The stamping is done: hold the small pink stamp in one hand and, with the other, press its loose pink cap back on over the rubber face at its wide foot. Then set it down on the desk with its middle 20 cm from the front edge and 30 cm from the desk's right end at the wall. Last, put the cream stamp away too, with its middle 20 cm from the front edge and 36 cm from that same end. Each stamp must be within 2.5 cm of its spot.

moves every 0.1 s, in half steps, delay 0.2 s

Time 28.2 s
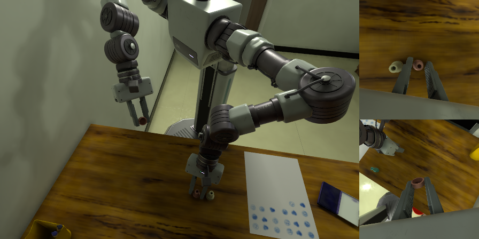C549 R473618341521583448418487445025e441536436 L516666303481588457408500540026e582570328

hold
hold
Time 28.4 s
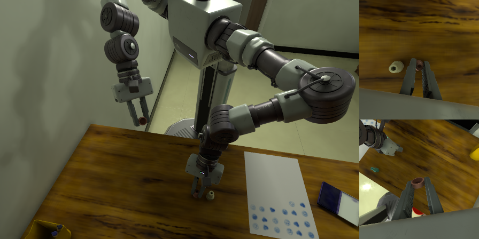C549 R473618341521583448418487445025e441536436 L516666303481588457408500540015e581569328

hold
hold
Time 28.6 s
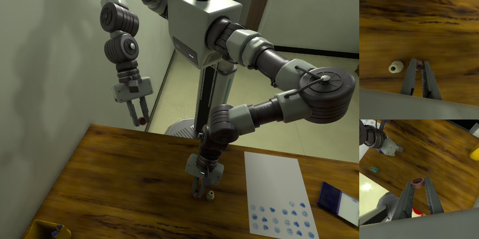C549 R473618341521583448418487445025e441536436 L516666303481588457408500540014e581569328

hold
L501486504
L501470504
L497450507502500502500
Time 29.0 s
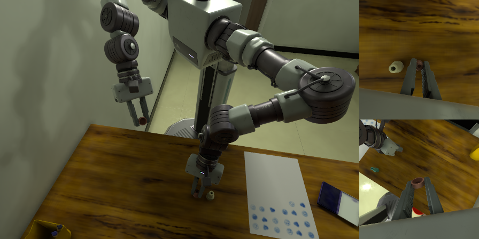C549 R473618341521583448418487445025e441536436 L516666303481588457408500540014e582569328

L490432510505502505500
L472416522513506514500
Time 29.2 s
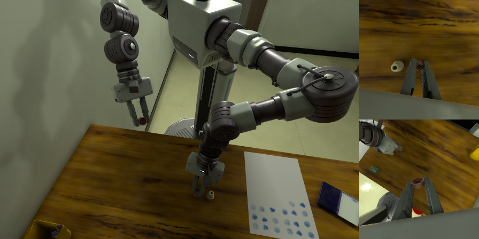C549 R473618341521583448418487445025e441536436 L516663303481588457408500540014e582569329

L452406538521512522500
L440402546526516530500
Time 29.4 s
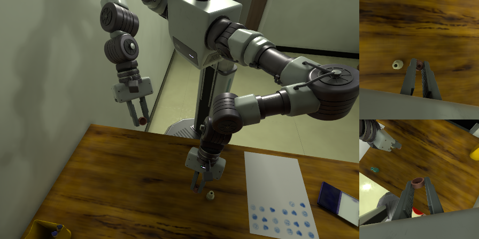C549 R473618341521583448418487445025e441536436 L515655304478589460409496541014e585568330

L433402552531518535500
L431408552532518537500
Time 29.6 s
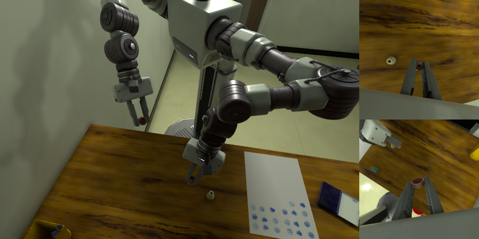C549 R474618341521583448418487445025e441536436 L507643309465589471413481545014e591571333

L431412554532520539500
L433418554530520541500
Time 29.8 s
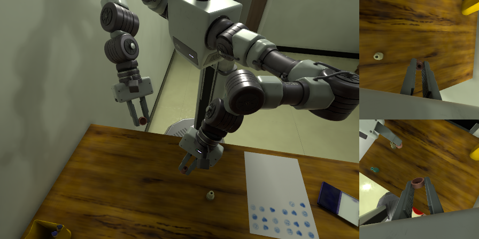C549 R473618341521583448418487445025e441536436 L500634314453586483419465547014e593574333

L435422553530520541500
L435424553528520541500
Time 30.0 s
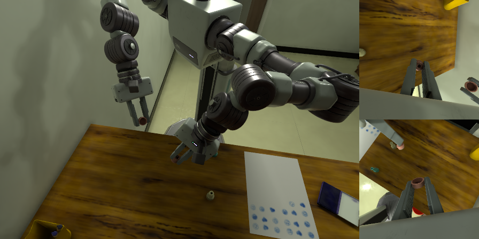C549 R473618341521583448418487445025e441536436 L494625319440580496428449548014e595577334

R500498502 L437428553528520541500
R504496497 L442438550526518538500
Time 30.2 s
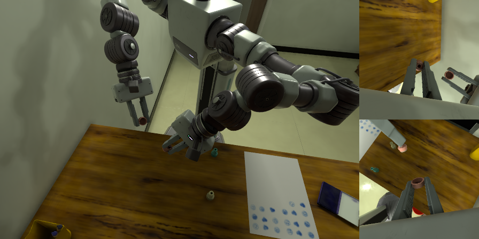C549 R473618341521583448418487445025e441536436 L487618324430571508440435547014e595579334

R509492492 L452452546523516534500
R510488490 L465470537515510524500
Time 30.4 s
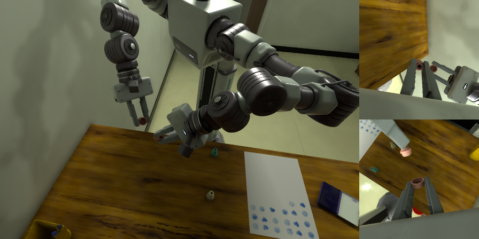C549 R473618340521583448418487445025e441536436 L482613328424562516449426544014e595579334

R510488490 L477488527509506515500
R507492497 L489494516
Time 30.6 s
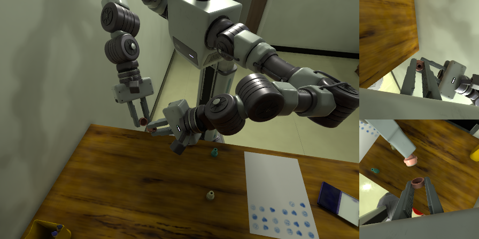C549 R474618339521583448418487445025e442536435 L478609332419553525460418541014e595580334

hold
hold
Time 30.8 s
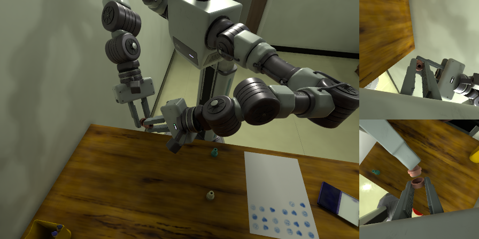C549 R476617338521583448418487445025e444536434 L475608335417549527464416540014e595581334

hold
R502496500
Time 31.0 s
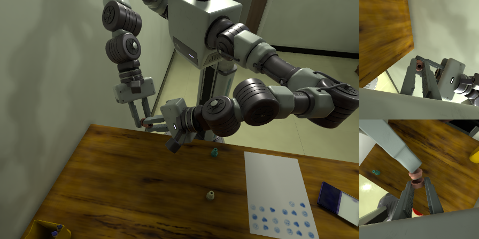C549 R475616338521583448418487445025e444536434 L475608335417549527464416540014e595581334

R503494495
R507492493
R507492495
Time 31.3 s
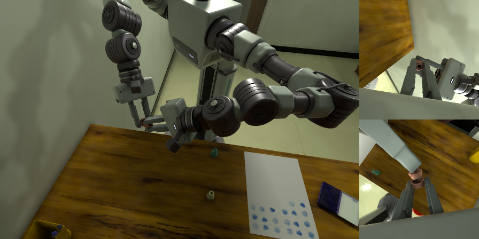C549 R476616337521583448418487445025e444536434 L475608335417549527464416540014e595581334

R506492497 L501498504
R504494499
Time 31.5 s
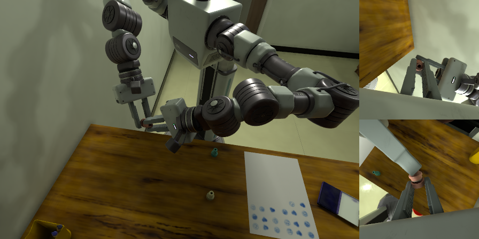C549 R476616336521583448418487445025e445536433 L475608335417549527464416540014e595581334

R502496502
hold
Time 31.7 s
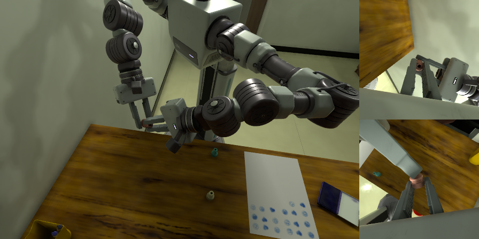C549 R477615336521583448418487445025e446536433 L475608335417549527464416540014e595581334

hold
R504494499
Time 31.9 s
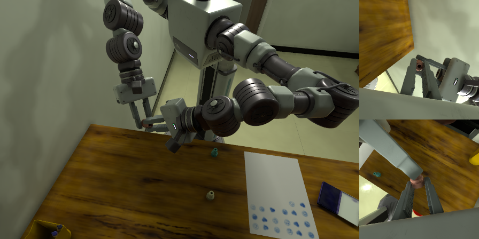C549 R477615336521583448418487445025e446536433 L475608335417549527464416540014e595581334

R507492497
R509490494
R511488492
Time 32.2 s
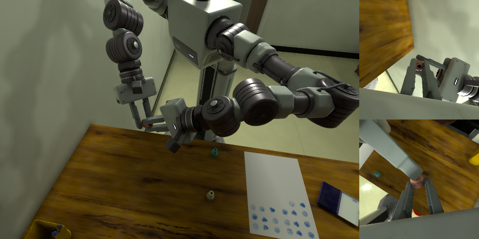C549 R477615335521583449418487445025e447536432 L475608335417549527464416540014e595581334

hold
hold
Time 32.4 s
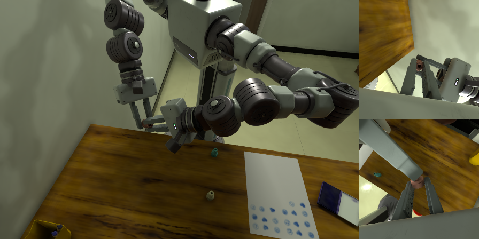C549 R477614335521583449418487445025e448536432 L476608334417549527463416540014e595581334

R507492497
hold
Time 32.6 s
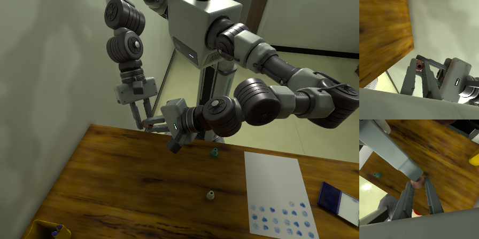C549 R478614335521584449418487445025e448536432 L476607334417549527463416540014e595581334

hold
R504496501
R503498504498498500517
hold
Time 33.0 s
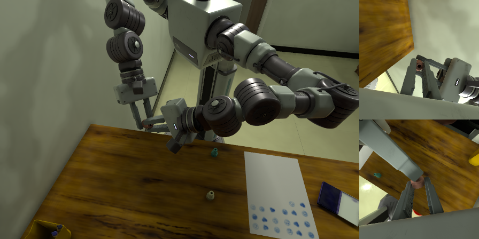C549 R478614335521583449418487445025e448536432 L476607334417549527464416540014e595581334

R502496502
hold
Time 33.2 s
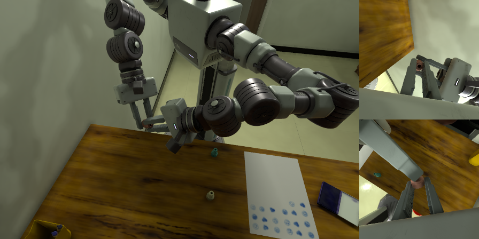C549 R478614335521583449418486444030e448536432 L475608335417549527464416540014e595581334

hold
hold
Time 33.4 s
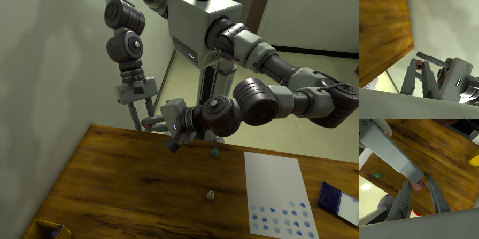C549 R478614335521583449418486444042e448536432 L475608335417549527464416540014e595581334

R499498504
R494500511 L506492497
R490502520 L510490490
